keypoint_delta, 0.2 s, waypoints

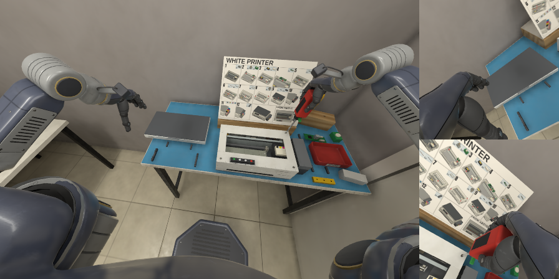R 375 357 439, -4 100 1, 14 0 99, 36, tips 14 20 124, 21 71 125, 4 72 125, -13 70 122, -28 67 109. L -267 353 371, 0 100 0, -15 0 -99, 96, tips 15 12 123, 21 -105 125, 4 -106 125, -12 -107 122, -28 -104 102. Base. Camera 1426, 0 80 60, 100 0 0

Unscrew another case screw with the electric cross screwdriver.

R494493463502499516498499486t500528492i499484496m500491497r501496499l500500500 L500500500t500500501i501499500m500500500r500500500l500500500 B500500500
